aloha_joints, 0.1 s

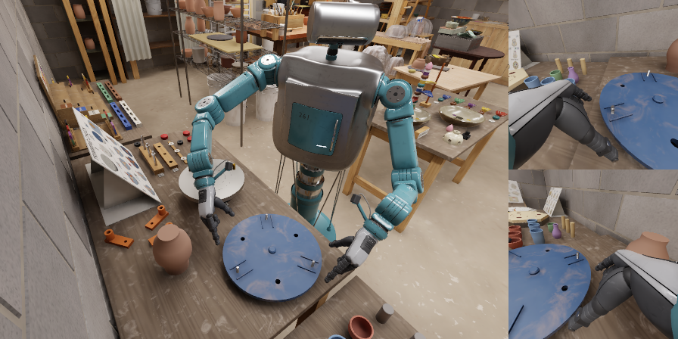R joints 69 31 -72 69 82 -37 28, 632 -96 69, -11 55 -83, 98 19 0, 72, tips 15 -12 123, 15 106 124, 6 43 75. L joints 27 27 -10 97 43 -63 34, 576 228 61, 10 -55 -83, -98 -18 0, 72, tips 15 12 123, 16 -106 124, 6 -44 74. Torso joints 289. Base. Camera 1059 223 706, -70 -37 -61, -48 87 3
[0.477, 0.480, -0.176, 1.689, 0.746, -1.099, 0.597, 0.75, 0.015, 0.012, 0.123, 0.016, -0.106, 0.124, 0.006, -0.044, 0.074, 1.209, 0.544, -1.250, 1.207, 1.432, -0.644, 0.480, 0.75, 0.015, -0.012, 0.123, 0.015, 0.106, 0.124, 0.006, 0.043, 0.075, 0.289, 0.000, 0.000, 0.000]

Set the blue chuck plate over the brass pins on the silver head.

[0.476, 0.479, -0.176, 1.689, 0.745, -1.098, 0.596, 0.75, 0.015, 0.012, 0.123, 0.015, -0.106, 0.124, 0.006, -0.044, 0.075, 1.201, 0.540, -1.250, 1.203, 1.419, -0.625, 0.489, 0.75, 0.015, -0.012, 0.123, 0.015, 0.106, 0.124, 0.006, 0.043, 0.074, 0.289, 0.000, 0.000, 0.000]
